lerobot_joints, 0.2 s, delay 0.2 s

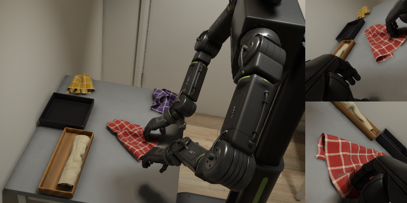R joints 20 23 -89 88 -21 -58 94, 326 -18 13, 2 6 -100, 99 14 3, 28, tips 13 19 104, 18 60 105, 3 59 105, -11 60 102, -23 62 92. L joints 23 67 -90 118 -23 -33 83, 297 206 108, 4 -6 -100, -87 49 -6, 34, tips 13 -16 104, 18 -62 105, 3 -63 105, -11 -64 102, -23 -65 92. Torso joints 922. Base. Camera 286 1093 1111, 5 -78 -63, -98 -15 11
{"right_j1.pos": 20.4, "right_j2.pos": 23.4, "right_j3.pos": -89.4, "right_j4.pos": 87.7, "right_j5.pos": -20.5, "right_j6.pos": -57.8, "right_j7.pos": 93.9, "right_grip.pos": 35, "right_thumb_x.pos": 12.5, "right_thumb_y.pos": 18.8, "right_thumb_z.pos": 104.4, "right_index_x.pos": 17.6, "right_index_y.pos": 59.6, "right_index_z.pos": 105.1, "right_middle_x.pos": 3.2, "right_middle_y.pos": 59.3, "right_middle_z.pos": 105.1, "right_ring_x.pos": -10.6, "right_ring_y.pos": 60.1, "right_ring_z.pos": 102.3, "right_little_x.pos": -23.3, "right_little_y.pos": 61.6, "right_little_z.pos": 92.0, "left_j1.pos": 23.5, "left_j2.pos": 66.9, "left_j3.pos": -90.0, "left_j4.pos": 117.7, "left_j5.pos": -23.0, "left_j6.pos": -32.5, "left_j7.pos": 83.1, "left_grip.pos": 42, "left_thumb_x.pos": 12.6, "left_thumb_y.pos": -15.8, "left_thumb_z.pos": 104.2, "left_index_x.pos": 17.7, "left_index_y.pos": -62.3, "left_index_z.pos": 104.9, "left_middle_x.pos": 3.1, "left_middle_y.pos": -63.0, "left_middle_z.pos": 105.1, "left_ring_x.pos": -10.9, "left_ring_y.pos": -63.5, "left_ring_z.pos": 102.4, "left_little_x.pos": -22.7, "left_little_y.pos": -65.1, "left_little_z.pos": 92.1, "t1.pos": 922.3, "forward.pos": 0.0, "left.pos": 0.0, "turn_left.pos": 0.0}

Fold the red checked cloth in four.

{"right_j1.pos": 20.3, "right_j2.pos": 23.3, "right_j3.pos": -89.5, "right_j4.pos": 87.4, "right_j5.pos": -20.6, "right_j6.pos": -57.7, "right_j7.pos": 94.0, "right_grip.pos": 0, "right_thumb_x.pos": 14.7, "right_thumb_y.pos": 40.4, "right_thumb_z.pos": 98.1, "right_index_x.pos": 17.6, "right_index_y.pos": 48.3, "right_index_z.pos": 102.5, "right_middle_x.pos": 3.2, "right_middle_y.pos": 52.9, "right_middle_z.pos": 103.8, "right_ring_x.pos": -10.6, "right_ring_y.pos": 54.2, "right_ring_z.pos": 102.3, "right_little_x.pos": -23.3, "right_little_y.pos": 55.8, "right_little_z.pos": 92.0, "left_j1.pos": 23.5, "left_j2.pos": 66.9, "left_j3.pos": -90.0, "left_j4.pos": 117.7, "left_j5.pos": -22.9, "left_j6.pos": -32.6, "left_j7.pos": 83.1, "left_grip.pos": 43, "left_thumb_x.pos": 12.7, "left_thumb_y.pos": -15.7, "left_thumb_z.pos": 104.2, "left_index_x.pos": 17.7, "left_index_y.pos": -63.0, "left_index_z.pos": 104.9, "left_middle_x.pos": 3.1, "left_middle_y.pos": -62.6, "left_middle_z.pos": 105.1, "left_ring_x.pos": -10.8, "left_ring_y.pos": -63.1, "left_ring_z.pos": 102.3, "left_little_x.pos": -22.8, "left_little_y.pos": -64.9, "left_little_z.pos": 92.1, "t1.pos": 922.1, "forward.pos": 0.0, "left.pos": 0.0, "turn_left.pos": 0.0}
